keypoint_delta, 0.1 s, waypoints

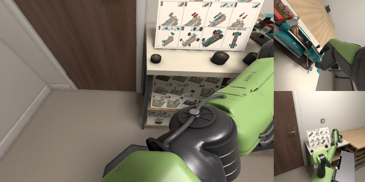R 661 207 375, 1 93 -37, 100 -3 -5, 16, tips 14 27 123, 15 72 125, 6 45 63, -10 43 56. Base. Head -38 52. Camera 265, 0 79 62, 100 0 0

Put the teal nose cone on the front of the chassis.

R504510501510498497482500499t505538483i508456480m500500500r500499500 B500500500 E502500
